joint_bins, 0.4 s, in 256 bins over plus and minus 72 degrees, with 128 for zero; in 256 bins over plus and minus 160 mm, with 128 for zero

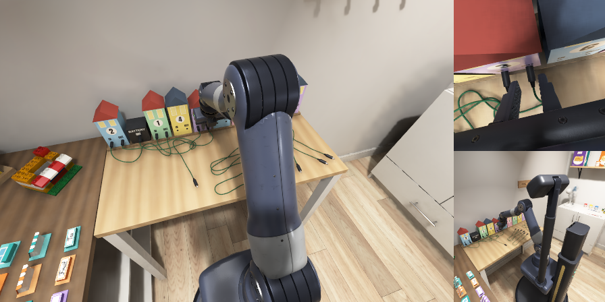R joints -3 38 78 1 40 -2, 644 30 64, 42 3 -91, 6 -100 -1, 28. Torso joints 326. Base. Head -16 48. Camera 17 131 600, 64 -19 -74, -28 -96 0

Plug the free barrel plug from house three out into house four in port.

135 121 137 163 139 44 64 128 128 128 128 128 128
